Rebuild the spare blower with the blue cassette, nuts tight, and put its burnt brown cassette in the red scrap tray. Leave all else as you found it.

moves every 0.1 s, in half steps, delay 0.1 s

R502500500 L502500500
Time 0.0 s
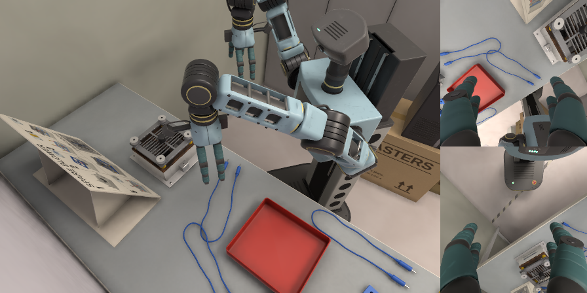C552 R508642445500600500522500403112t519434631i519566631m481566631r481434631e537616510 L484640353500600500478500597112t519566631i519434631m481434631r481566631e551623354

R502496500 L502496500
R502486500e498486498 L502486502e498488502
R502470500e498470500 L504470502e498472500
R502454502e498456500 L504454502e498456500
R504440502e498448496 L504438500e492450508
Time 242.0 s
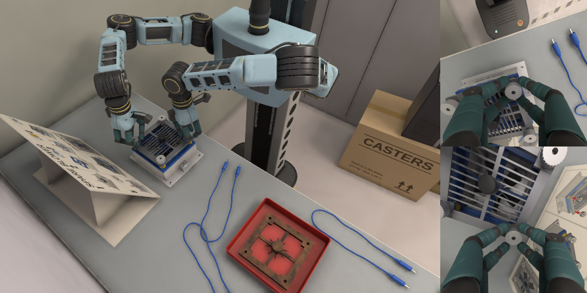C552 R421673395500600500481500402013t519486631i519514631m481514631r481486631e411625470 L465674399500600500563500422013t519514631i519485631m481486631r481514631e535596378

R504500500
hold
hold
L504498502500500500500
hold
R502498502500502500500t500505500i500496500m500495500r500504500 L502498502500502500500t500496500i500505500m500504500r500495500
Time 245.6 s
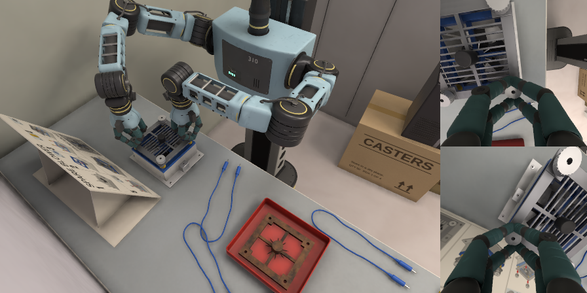C552 R422674394500600500598500478000t519497630i519504630m481507632r481498629e416612471 L465674399500600500580500560000t519500628i519493633m481497630r481504632e532623363

R502498502500654500500t499511494i500485492m500478488r500514492 L502500502500656500500r500477486
R504498500500628500500t499511494i500487493m500481490r500511494 L504500502500630500500
R504498500500584500500i500488494m500482490r500510495 L504500502500584500500i500527484
Rt500514493i500486492m500479488r500512493 L506500500
Rt500516492i500485491m500476486r500514492 L506500500
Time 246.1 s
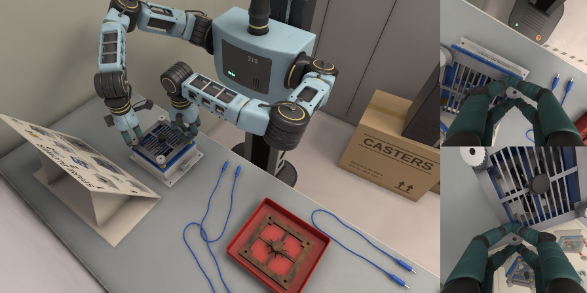C552 R421674395500600500546500411000t519493632i519502629m481508633r481498628e418608471 L464674399500600500597500477000t520498627i519490633m481498629r481505632e532626363

Rt500518491i500482490m500474485r500517491
Rr500516491
Rt499517491i500483490m500476486r500515491 Lt499494497i500527484m500516491r500477486
R504496496t499502498i500499499m500491495r500500499 L506498500t499508503i500512493m500500499r500493495
R504494496500496500500t500472503i500530505m500524502r500468506 L506496500500496500500t499536508i500478502m500469506r500526503
R504484496500470500500t500456501i500553503m500549500r500446504 L506490500500472500500t499551505i500454499m500446503r500549500
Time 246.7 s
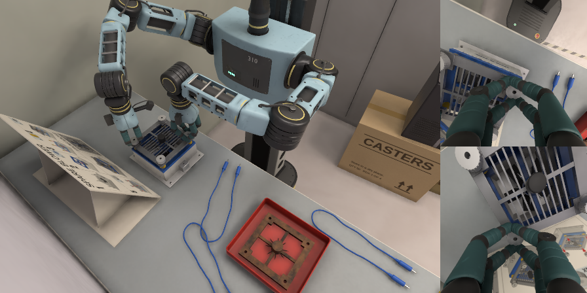C552 R421674395500600500543500410000t519491632i519502629m481506632r481498628e418608471 L465674399500600500596500474000t519502629i519491633m481498629r481505631e532626363

R502470498500442500500t500454499i500560501m500555498r500442501 L504480502500442500500t499551500i500450498m500442500r500556498
R502450502500420500500i500541496m500539496r500462497 L502466502500420500500i500464496m500462497r500538496
R502426510500412500500i500518496m500517496r500483496e504486508 L502448502500410500500m500483497r500517497
R508404532500408500500i500504499e502476528 L504428500500408500500m500496499r500505499
R517394560500408500500r500499500 L510414496500408502500
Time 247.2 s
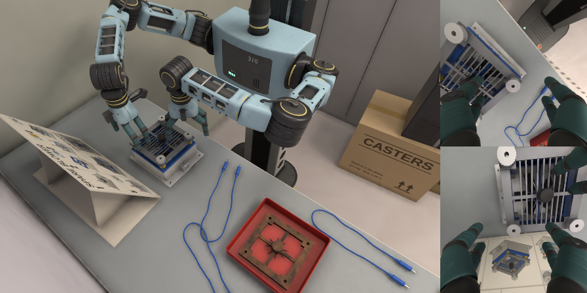C552 R422665395500600500577500436100t519443632i519559631m481558631r481442631e418608471 L465668399501600500598499517098t518557631i519443631m481442631r481558631e532623364

R525412596500408500500i500499500 L522410490500408500500i500499500e522446508
R529438622500408500500 L536416482500408500500e536448502
R531468634502408500500 L552438473500408500500
R531486634502406500500 L562462465500408500500
R529496616504406500500 L562484465500408500500
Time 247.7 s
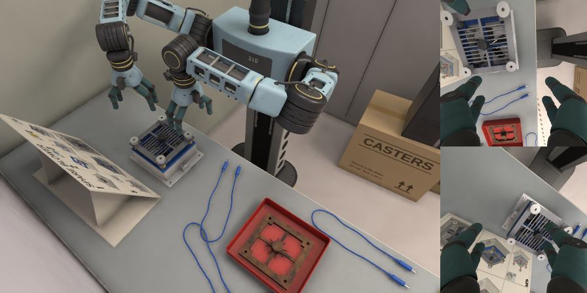C552 R426651416500600499600500496099t519442631i519558631m481558631r481441631e415605489 L471652396500600500568500574100t518558631i519442631m481442631r481558631e537613364

R525500590504412500500 L554494469500412498500
R517500558504438500500 L536500480500436498500
R508500530502466500500
R504500512502486500500
hold
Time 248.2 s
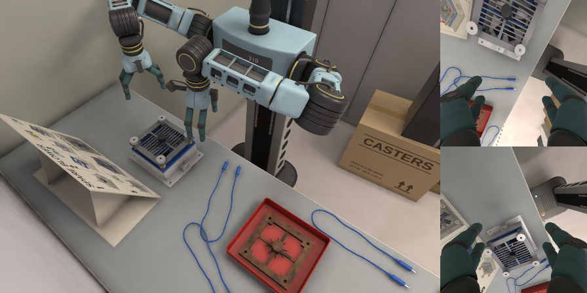C552 R430650430500600499591501542099t519442631i519558631m481558631r481441631e412611503 L479651391500600500527500596100t518558631i519442631m481442631r481558631e547611361

hold
hold
hold
hold
hold
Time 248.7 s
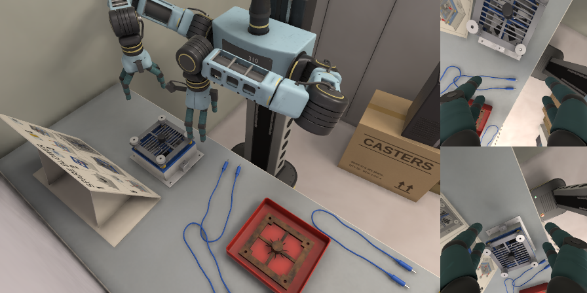C552 R430651430500600500590500543099t519442631i519558631m481558631r481441631e412611503 L479651391500600500526500596100t518558631i519442631m481442631r481558631e547611361

hold
hold
hold
hold
hold
